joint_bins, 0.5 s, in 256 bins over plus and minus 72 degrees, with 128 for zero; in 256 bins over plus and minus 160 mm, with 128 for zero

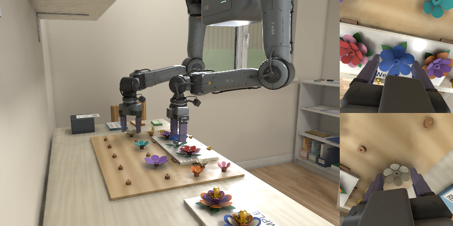R joints -4 6 2 88 -49 -82 -1, 382 -241 43, 0 0 -100, 73 -68 0, 66. L joints -7 10 -56 99 20 -86 37, 245 -1 61, 3 0 -100, 0 -100 0, 77. Torso joints 715. Base. Camera 657 1014 381, -34 -92 -20, -94 35 -1

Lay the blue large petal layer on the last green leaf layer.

128 128 127 127 129 129 128 178 127 126 131 127 127 127 126 208 128 128 128 128
